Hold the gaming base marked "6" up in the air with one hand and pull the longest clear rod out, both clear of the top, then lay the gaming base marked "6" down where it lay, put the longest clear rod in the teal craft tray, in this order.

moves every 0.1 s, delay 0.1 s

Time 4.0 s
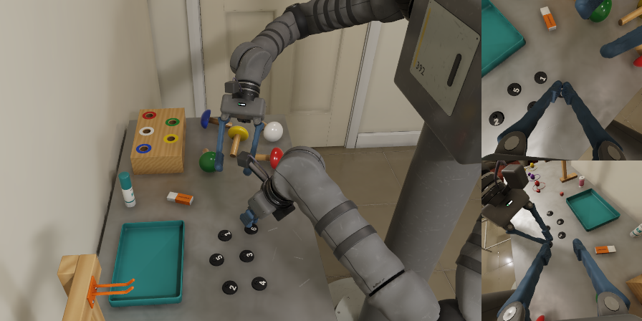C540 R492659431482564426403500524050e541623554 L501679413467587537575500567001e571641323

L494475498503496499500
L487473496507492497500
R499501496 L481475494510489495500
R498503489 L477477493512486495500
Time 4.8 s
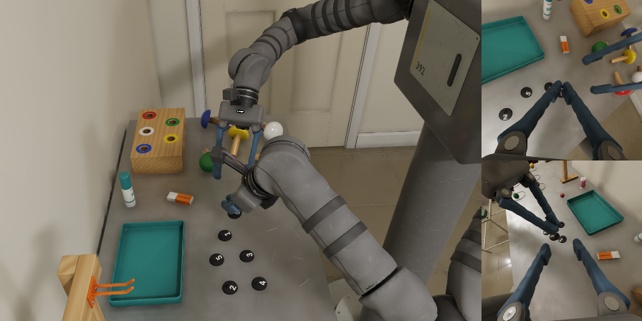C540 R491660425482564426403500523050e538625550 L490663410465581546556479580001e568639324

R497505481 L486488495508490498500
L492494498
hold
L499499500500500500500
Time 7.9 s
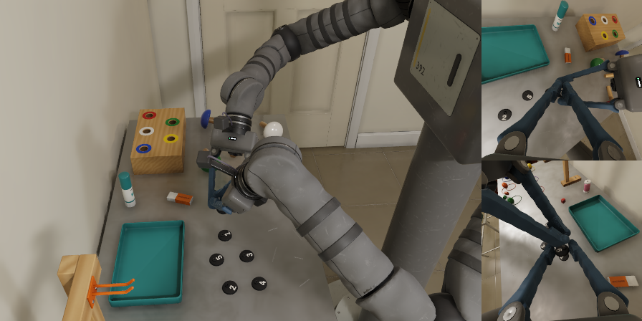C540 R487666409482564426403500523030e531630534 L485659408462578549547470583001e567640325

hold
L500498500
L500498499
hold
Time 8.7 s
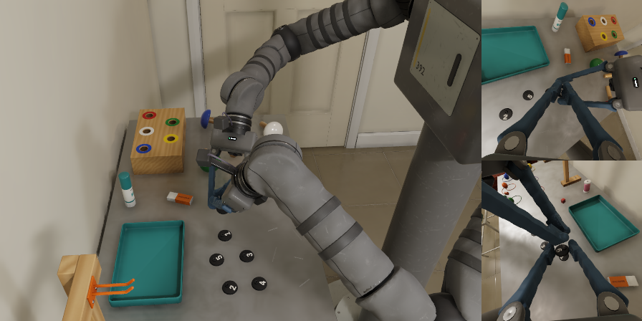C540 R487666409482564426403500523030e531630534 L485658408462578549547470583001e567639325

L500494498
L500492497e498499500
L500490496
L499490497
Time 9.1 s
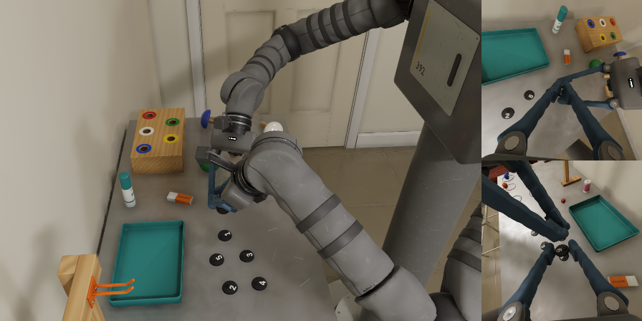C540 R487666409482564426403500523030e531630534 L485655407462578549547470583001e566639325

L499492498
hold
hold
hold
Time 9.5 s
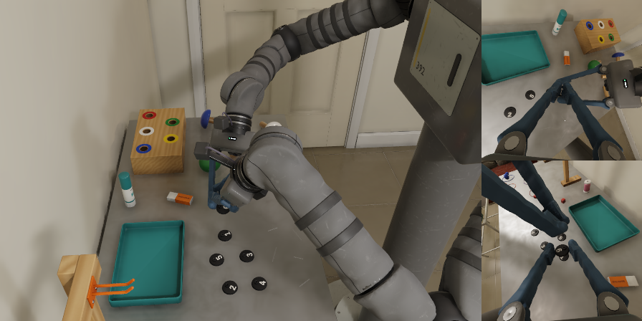C540 R487666409482564426403500523030e531630534 L484653407462578549547470583001e565637324

R505505501503503499500 L498497491497504499500
R510510502506506498500 L495494481493508499500
R516516502509510497500 L492493475489513499500
R519519502511513496500 L491495475487515498500
R520521503512514495500 L489499481486517498500
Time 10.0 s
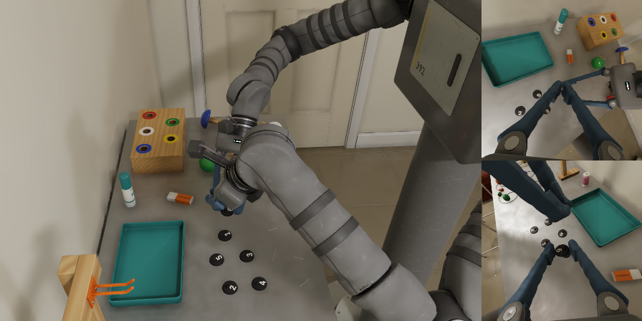C540 R490669409480569430404501529030e531631533 L483651402467582547553476581001e563632322

R520521503513515495500 L487503486485517498500
R520520503513514495500 L486507492485517499500
R519519503512514496500 L486508495485517499500
R515518503509511497500 L486509497485517499500
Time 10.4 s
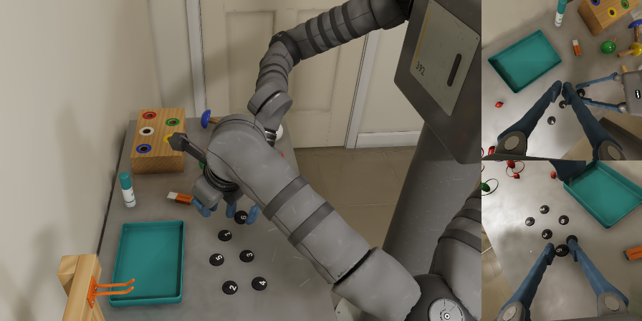C540 R497676410473579445411501546030e530632527 L478652396477590537569488571002e554621321

R510517502506507498500e495499489 L485509498485517499500
R505514501503503498500e497498494 L485510497485517499500
R502512501e498499497 L485510497485517499500
R501508500 L485510497485517498500
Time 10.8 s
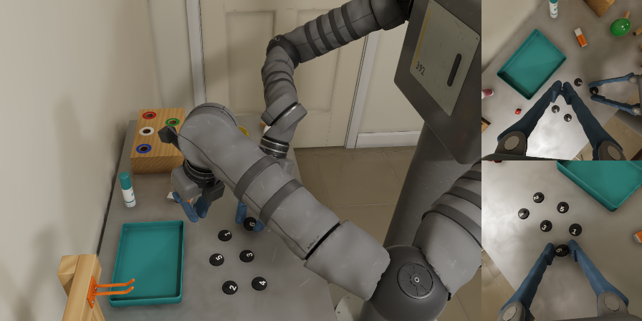C540 R501682410470584455416500555030e528632523 L473655395485596525583499556002e545612327

R501504500500500500514 L485509497485517498500
L485509497485517499500
L485509497485518499500
L485509498485518499500
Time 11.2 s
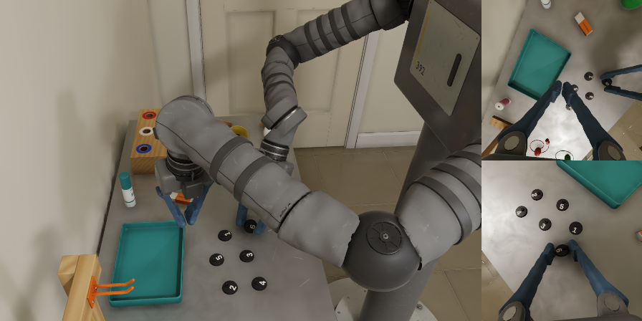C540 R501684411471585456416500555030e528632522 L468659394490599509593505537002e538604334

R500501500 L485509497486517499500
L485509497486517499500e485481525
R499500501 L484509497485517499500
R501491505 L484509497485517499500
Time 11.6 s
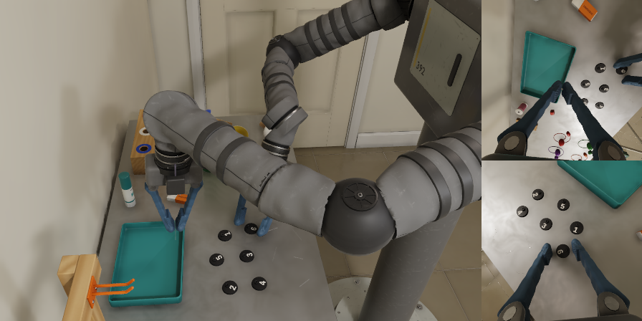C540 R502684410471585456416500555044e528632522 L463662393492599494598509515002e532598343

R504479510 L484509497485517499500
R507467519 L485508497485517499500e489486528
R508462527 L484508498485518499500
R507459537 L484508498485518499500
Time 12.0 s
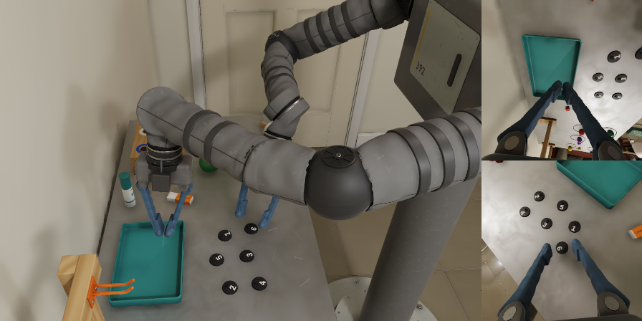C540 R503678413471585456416500555044e527629526 L457666392491597478599508492002e527593354

R507459541 L484510498486517499500
R506463540 L484514498486517499500
R506471534 L485520498487516499500e496504529
R503482522 L490528498490511500500
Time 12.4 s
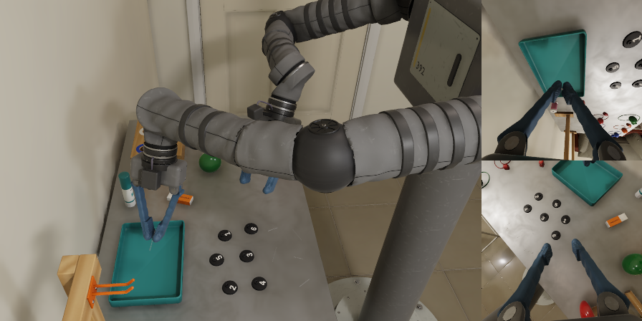C540 R506662428470584455417500555044e529619541 L451670392485591462595502468002e524592367

L494533499494506500500
L498530500
L499522500
R500500500 L500511501
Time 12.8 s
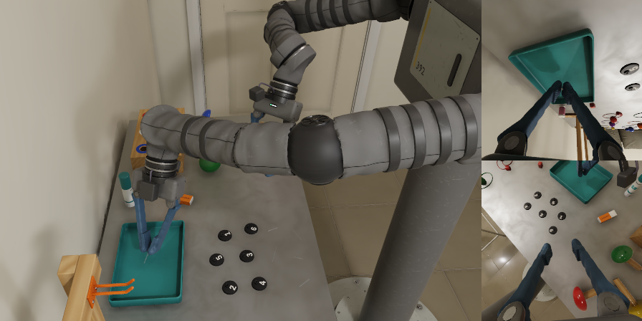C540 R506659432471585456416500555044e529617544 L448681391482588456592499461002e525598373

L501505500501500501516
hold
hold
hold
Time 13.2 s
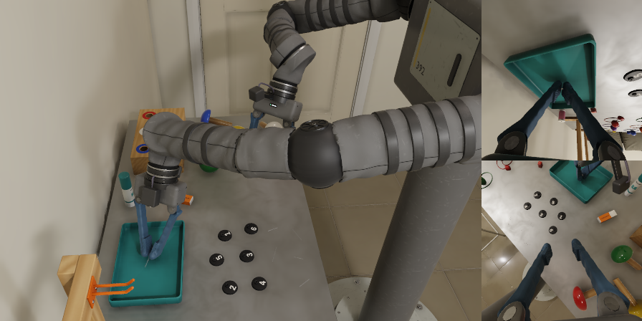C540 R506659432471585456416500555044e529617544 L449683391481588457592500460002e525599372

hold
hold
L500498500
L500489501
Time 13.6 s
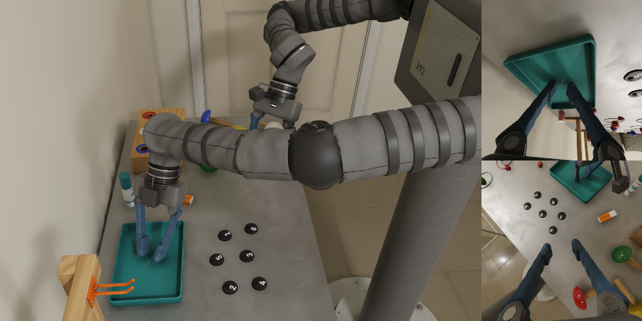C540 R506659432471585456416500555044e529617544 L449683391481588457592500460022e525599372

L500478502500500500504
L501466504
L502459505500500499518
L503453507
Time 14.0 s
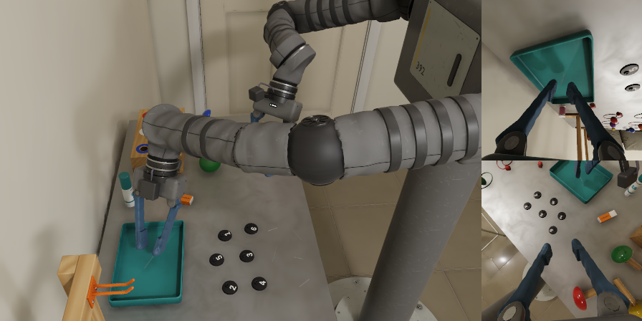C540 R506659432471585456416500555044e529617544 L449676392481588457592501460022e524594371

L503451508500500500528
L504455508
L503463507
L502477504
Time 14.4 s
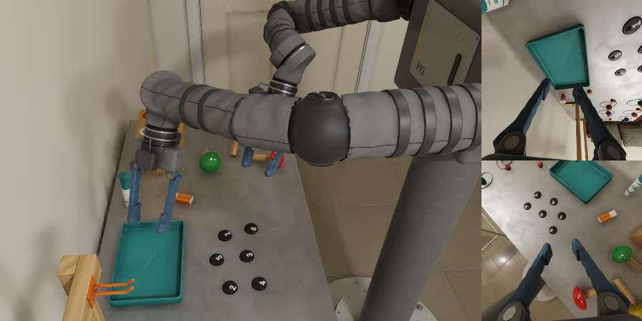C540 R506659432471585456416500555044e529617544 L450660394481588457592501460050e524583369

hold
hold
hold
hold
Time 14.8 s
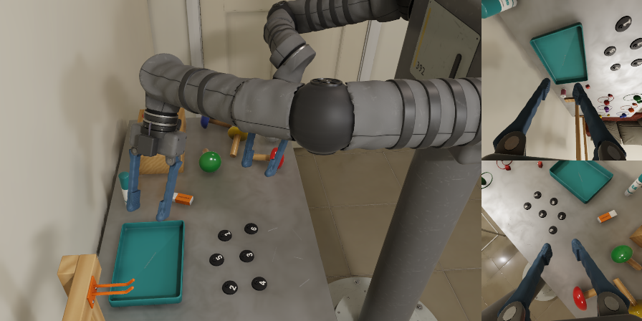C540 R506659432471585456416500555044e529617544 L450654395481588457592501460050e524579369

hold
hold
hold
hold
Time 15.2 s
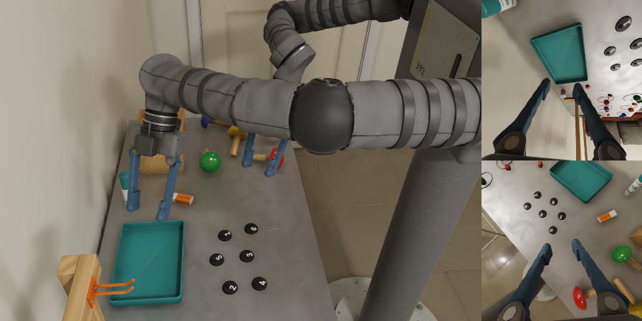C540 R506659432471585456416500555044e529617544 L450654395481588457592500460050e524579369

hold
hold
hold
hold
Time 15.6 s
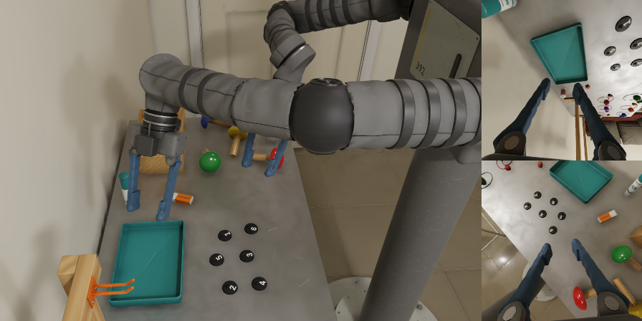C540 R506659432471585456416500555044e529617544 L450654395481588457592500460050e524579369

done
